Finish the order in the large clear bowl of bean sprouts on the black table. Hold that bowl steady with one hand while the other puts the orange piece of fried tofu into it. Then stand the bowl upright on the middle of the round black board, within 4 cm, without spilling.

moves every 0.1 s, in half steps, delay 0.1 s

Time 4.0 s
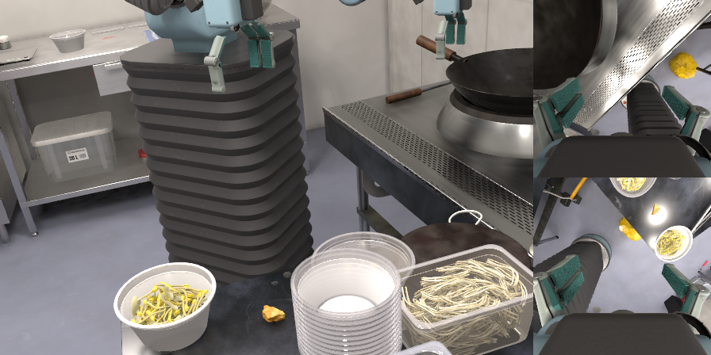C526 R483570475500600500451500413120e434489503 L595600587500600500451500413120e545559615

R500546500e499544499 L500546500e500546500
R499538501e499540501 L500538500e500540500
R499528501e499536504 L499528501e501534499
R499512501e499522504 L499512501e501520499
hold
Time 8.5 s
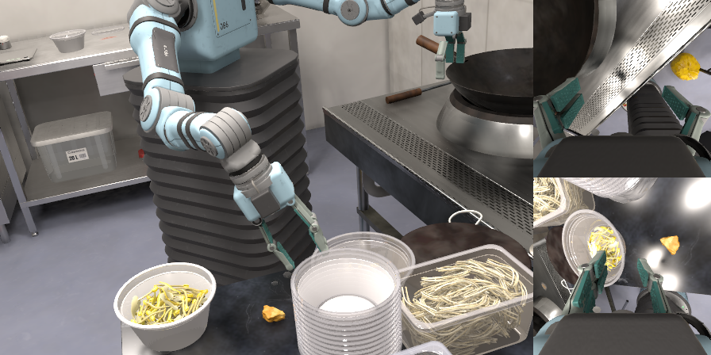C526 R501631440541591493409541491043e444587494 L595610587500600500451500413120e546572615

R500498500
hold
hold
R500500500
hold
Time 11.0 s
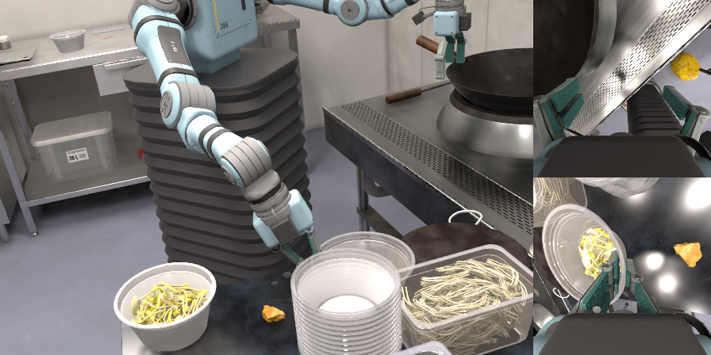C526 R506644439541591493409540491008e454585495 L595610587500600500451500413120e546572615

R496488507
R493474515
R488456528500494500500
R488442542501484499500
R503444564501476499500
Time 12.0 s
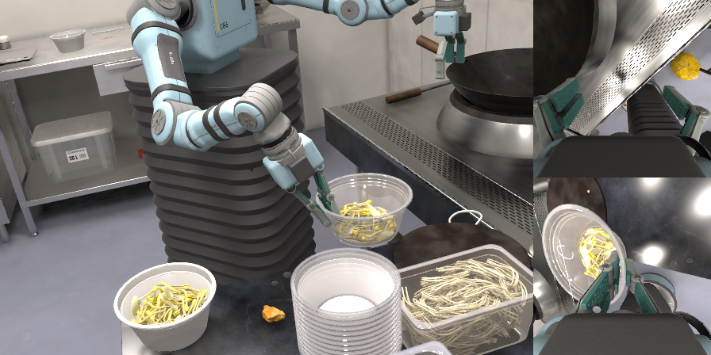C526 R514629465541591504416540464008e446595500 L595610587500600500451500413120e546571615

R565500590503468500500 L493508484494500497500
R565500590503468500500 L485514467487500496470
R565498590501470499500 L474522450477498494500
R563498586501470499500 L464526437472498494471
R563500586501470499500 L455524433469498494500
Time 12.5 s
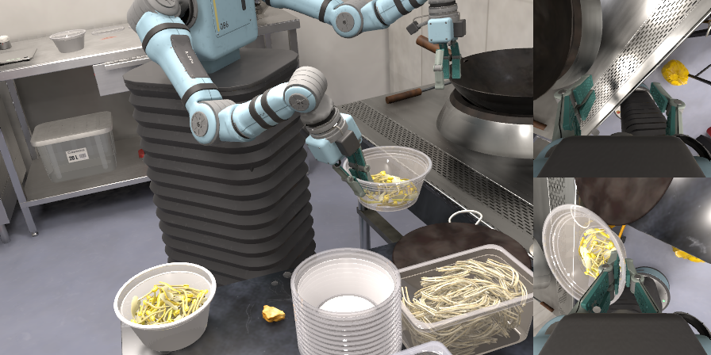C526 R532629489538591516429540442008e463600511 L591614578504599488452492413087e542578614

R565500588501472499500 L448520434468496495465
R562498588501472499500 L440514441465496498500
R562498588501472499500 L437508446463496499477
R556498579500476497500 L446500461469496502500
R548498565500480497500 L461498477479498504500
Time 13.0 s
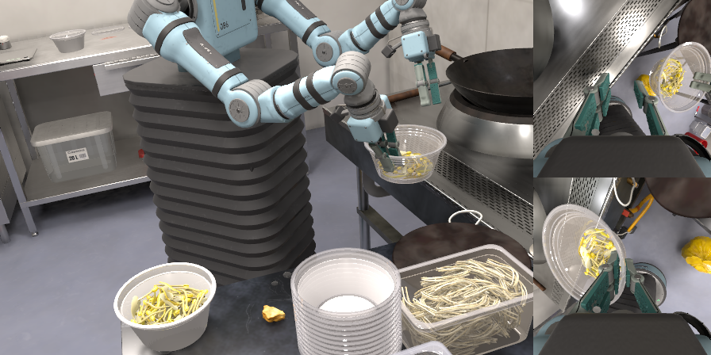C526 R549630512531591527447540425008e480597525 L577618563510591459454468417036e529596613

R536498549501484499500 L478498485489500503500
R523498533501490499500 L493500493496500501500
R511498514
R503500503
R500500500
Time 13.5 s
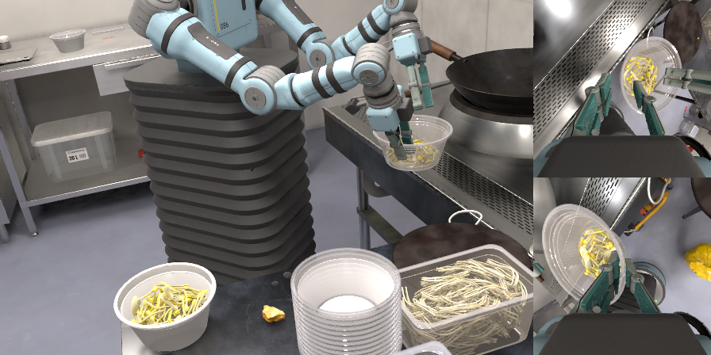C526 R556630522529591530455540420008e487592531 L573618560509588453455461420036e525600613

hold
hold
hold
L500514492
L502528482
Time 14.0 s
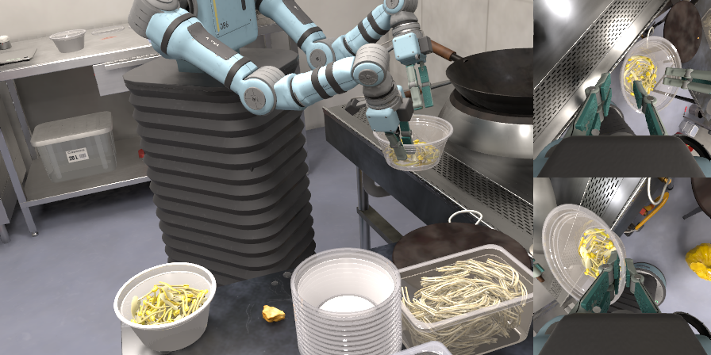C526 R556630522529591530455540420008e487593531 L573618560509588453455461420036e525600613

L502538476
L503542475
L502536479
L502528484499500499500
L500514492
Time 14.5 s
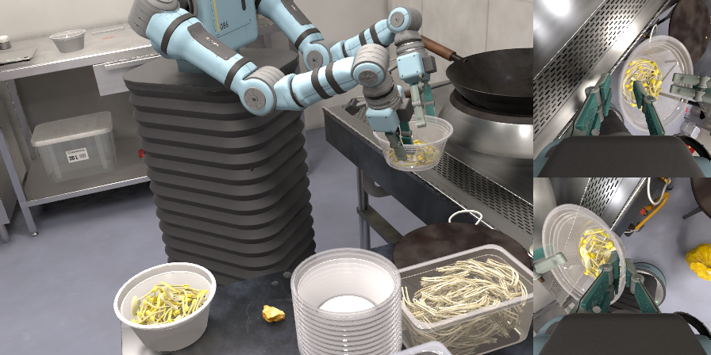C526 R556630522529591530455540420008e487593531 L574628554508588453455461420036e523601611

hold
hold
L500500500500500500471
hold
hold
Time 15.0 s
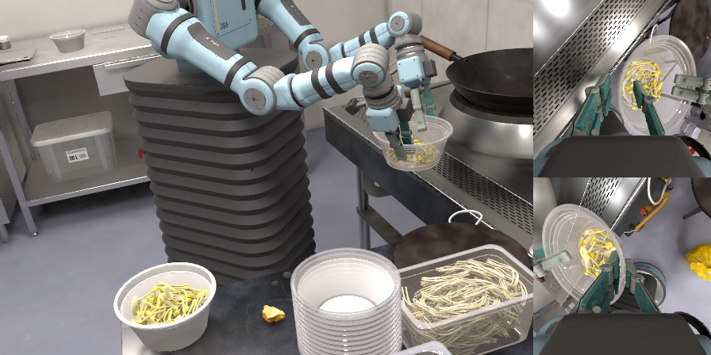C526 R556630522529591530455541420008e487593531 L574629553509588453455461420034e522601611

hold
hold
L497498500500500500497
hold
hold
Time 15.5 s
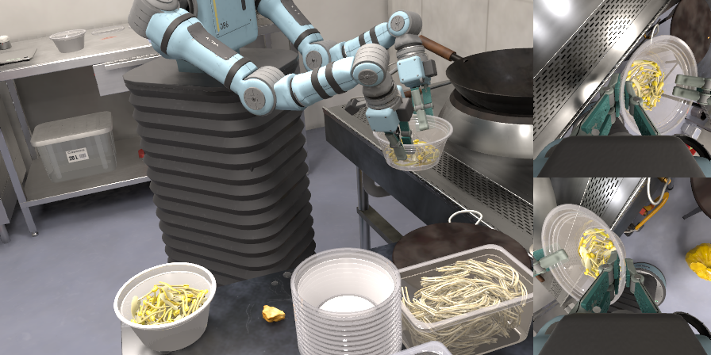C526 R556630522529591530455541420008e487593531 L574629553509588453455462419005e522601611

hold
hold
R501500501500500500522
hold
hold
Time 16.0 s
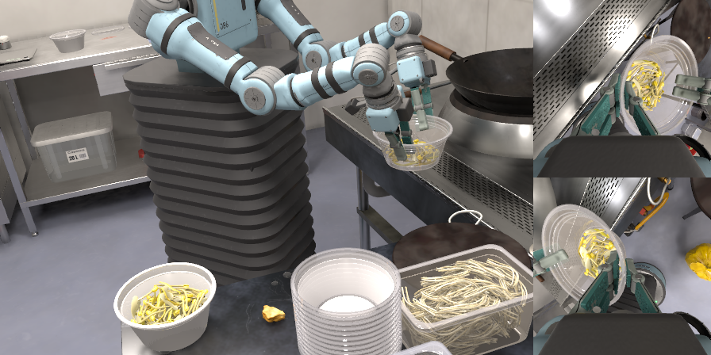C526 R556630522529591530455541420015e487593531 L574629553509588453455462419005e522601611

L500500500
hold
hold
R496490496501500499500
R493470487503500497500
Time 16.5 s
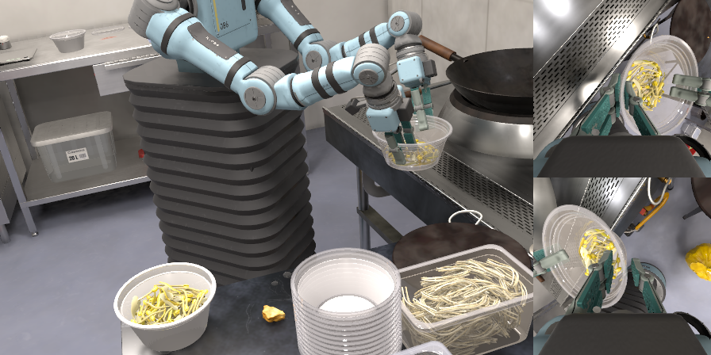C526 R556630522529591530455541420030e487593531 L574629553509588453455461419005e522601611

R485450473501504496500
R473434454499508493500
R462446434493514496500
R456482417489522500500
R454512409487522504504
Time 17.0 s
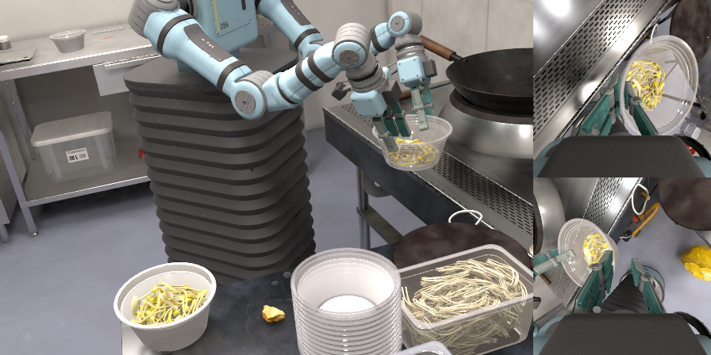C526 R549617510536590524450540423030e484592524 L574629553509588453455461420005e522601611

R450528407489518505500
R444534407490516507506
R438536410490514507500
R435532410490512507505
R434530414491512508500
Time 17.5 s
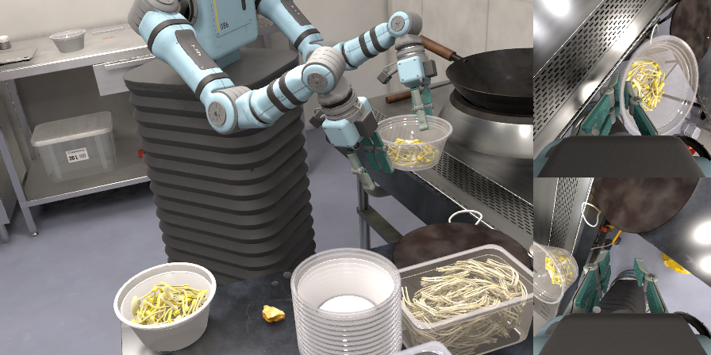C526 R533625483534594510436530429045e469595511 L574629553509588453455461420005e522601611

R430526415490512510505
R427524415489512508500
R425520419490510507504
R424514421490512507500
R420510422489512508500
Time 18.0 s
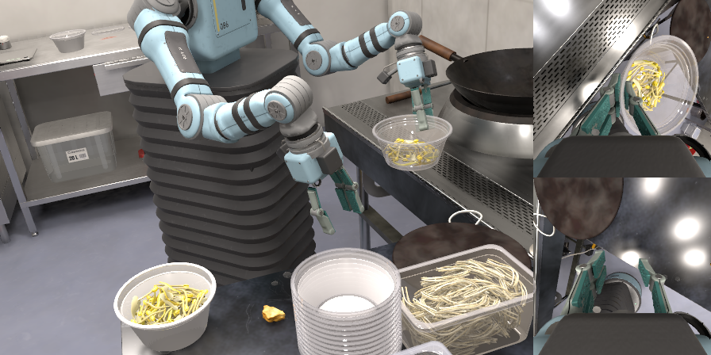C526 R515631462528596501428522434054e459594503 L574629553509588453455461420005e522601611

R417506425489512508500
R415504426489512508500
R414500428489512508500
R415504432489510508500
R421514432489510508500
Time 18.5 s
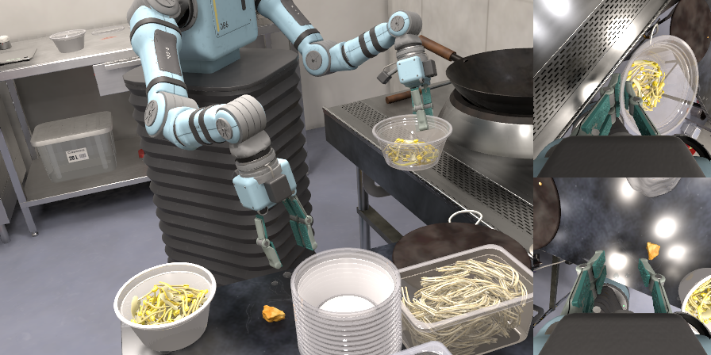C526 R491633441521597488420510441054e443588494 L574629553509588453455461420005e522601611

R442528445491508505500
R477540470
R497536489497502503500
R504518499
hold
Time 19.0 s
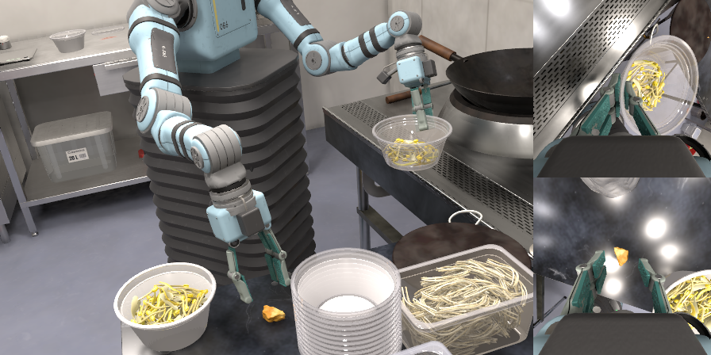C526 R483641433518597485418506443054e443587493 L574629553509588453455461419005e522601611

hold
hold
R503514497499494499496
R506530494499488496495
R509538492499486496500
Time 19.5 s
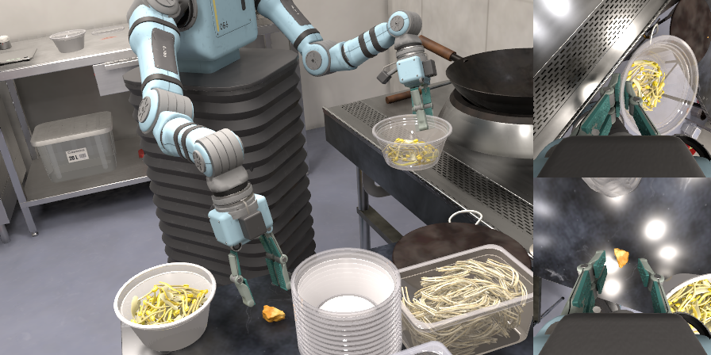C526 R484643432518597484419506441049e443587494 L574629553509588453455461419005e522601611

R509542492499486496490
R507536493497492497500
R507526496
R504514499
hold
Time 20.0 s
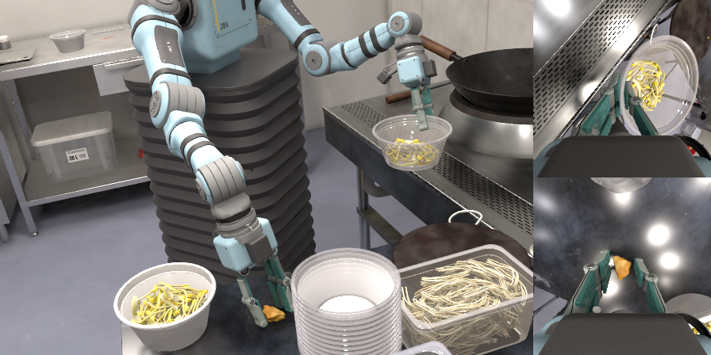C526 R486652431522596485424508435039e449584493 L574629553509588453455461419005e522601611

hold
R501498499500500500488
hold
hold
R499500501500500500495
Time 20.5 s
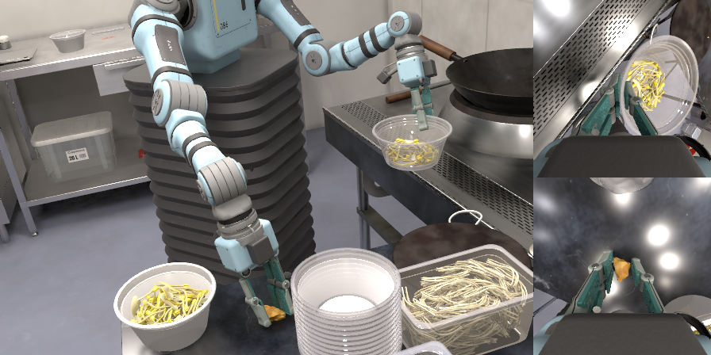C526 R486652431522596485424507435029e450583493 L574629553509588453455461419005e522601611

hold
hold
hold
hold
hold
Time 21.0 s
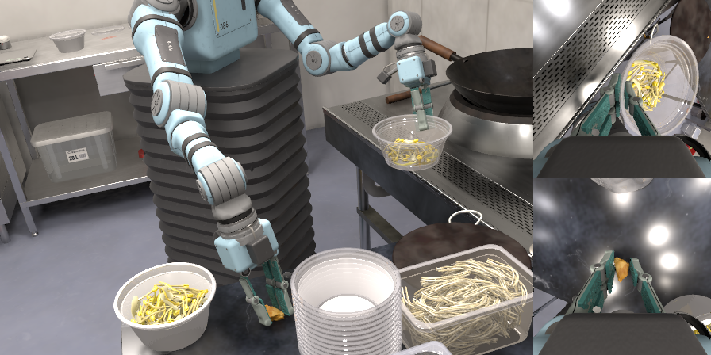C526 R486652431522596485424507435026e450583493 L574629553509588453455461419005e522601611

hold
R500480497
R503454494
R507426499501500499500
R514410509503498497500
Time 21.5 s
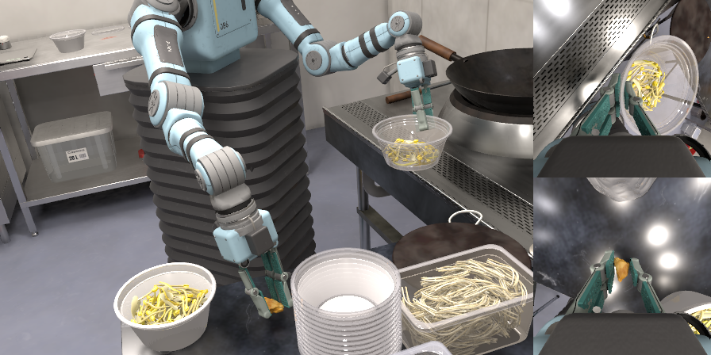C526 R486646430522596485424507435026e449584493 L574629553509588453455461419005e522601611

R536418532506494494500
R560440554510490493500
R575468567513488493500
R585486571514488492500
R585492574516488490500
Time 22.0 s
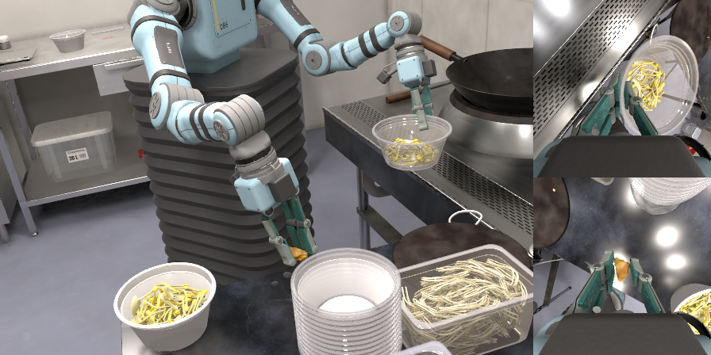C526 R500630441527596492429515431026e449585494 L574629553509588453455461419005e522601611

R583490578516486490500
R580486581513486490500
R576484582513486490500
R572480586516486490500
R570478588514486492500
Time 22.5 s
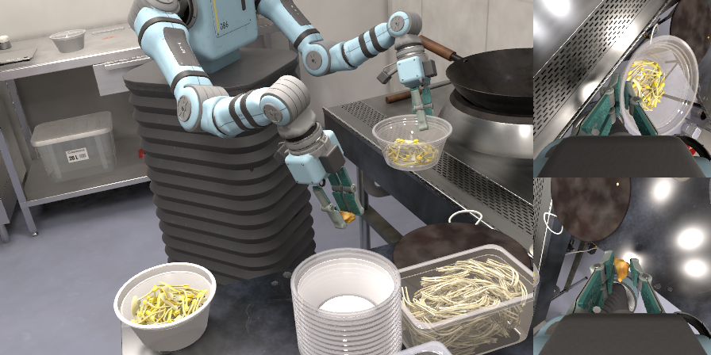C526 R521627463535593508440529426026e460588500 L574629553509588453455461419005e522601611

R566476586514486492500
R565472590514486492500
R556468590513486493500
R553466593513484493500
R550464596514484492500
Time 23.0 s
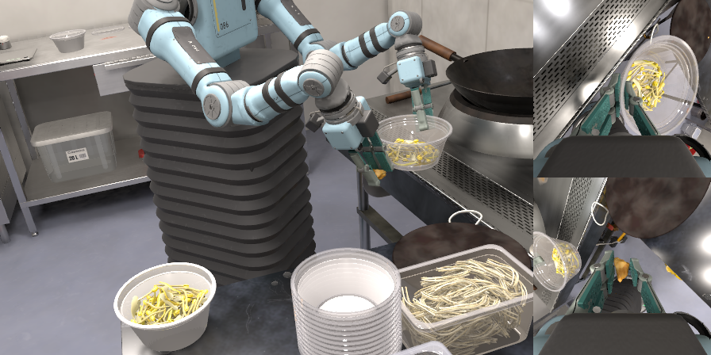C526 R538620486538590522451540423026e471590508 L574629553509588453455461419005e522601611

R548464596513484493500
R545468596511486495500
R546472600509486497500
R547486601506490500500
R549500597503494503500
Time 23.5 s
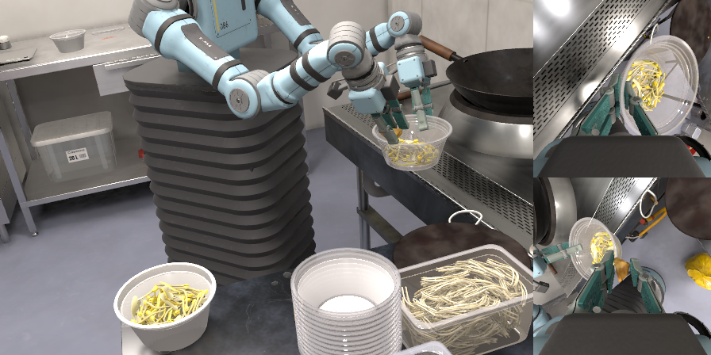C526 R551612512538586534463548421026e482590519 L574629553509588453455461419005e522601611

R550518593501496504500
R548536582500498503500
R538552560
R528560537
R518554522
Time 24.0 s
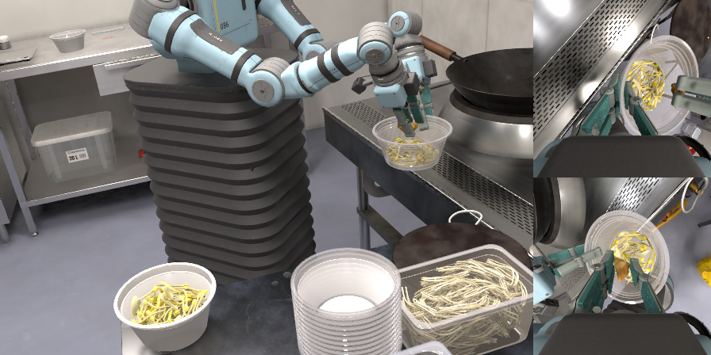C526 R564623534534587536463548420026e491590537 L574629553509588453455461419005e522601611

R510540513499500499500
R506520506
hold
R499500499
hold
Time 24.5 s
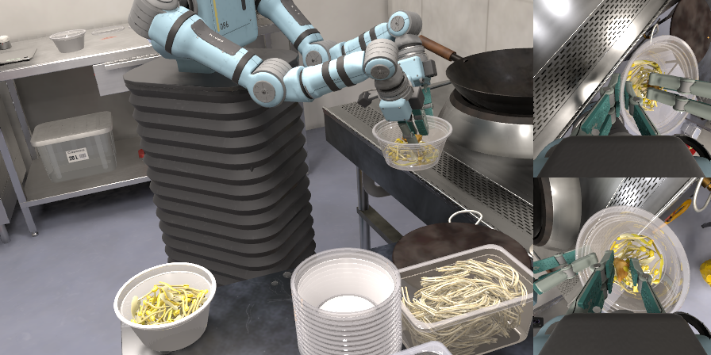C526 R565628536535587536464547420026e491591538 L574629553509588453455461419005e522601611

hold
hold
hold
hold
R500500500500500500515
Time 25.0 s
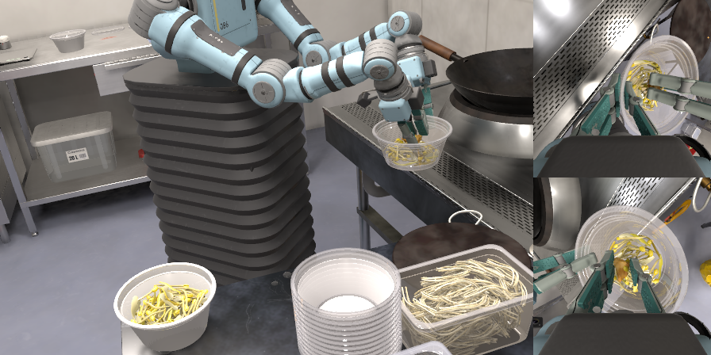C526 R565628536535587535464547420026e491591538 L574629553509588453455461419005e522601611

hold
hold
hold
R497494500
R490478493
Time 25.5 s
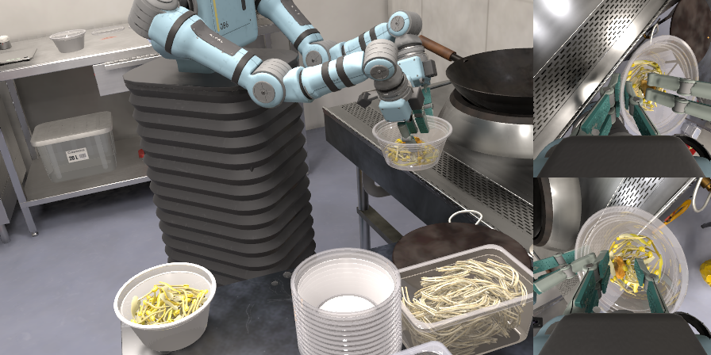C526 R565628536535587535464547420041e491591538 L574629553509588453455461419005e522601611

R483458483499502499496
R474436473496508496500
R463430461489512491488
R449460447485516487500
R443494444485518487500
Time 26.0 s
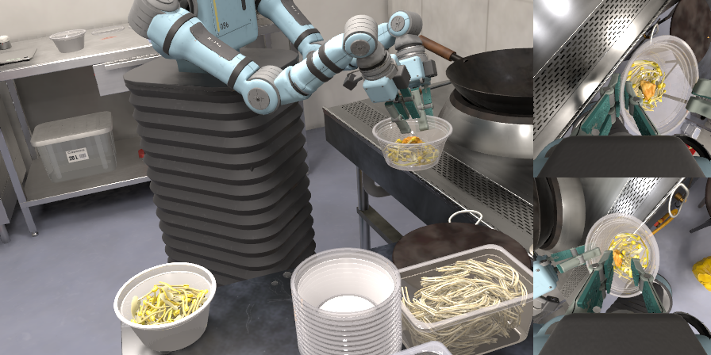C526 R558614528542586527461545420028e488594536 L574629553509588453455461420005e522601611

R451514452487516490500
R468520467490510493500
R485514484
R496506496499502501500
hold
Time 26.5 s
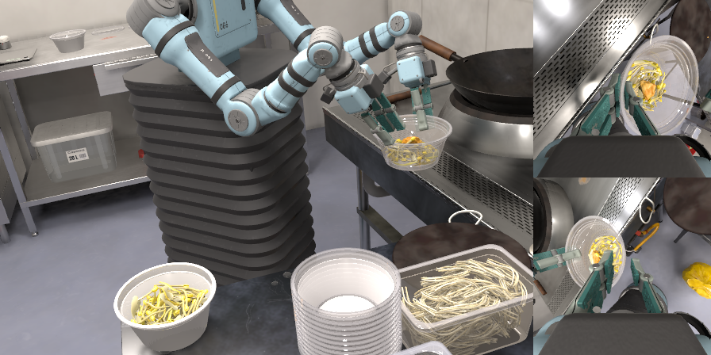C526 R549617519551584515456541420028e477605534 L574629553509588453455461419005e522601611

hold
hold
hold
hold
hold
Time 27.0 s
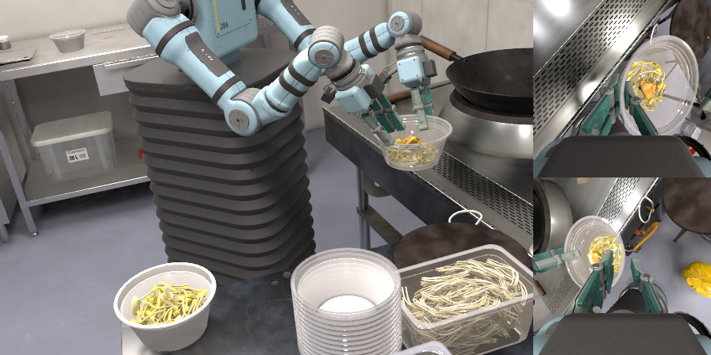C526 R549617519551585515455541420028e478604534 L574629553509588453455461419005e522601611

hold
hold
hold
hold
hold
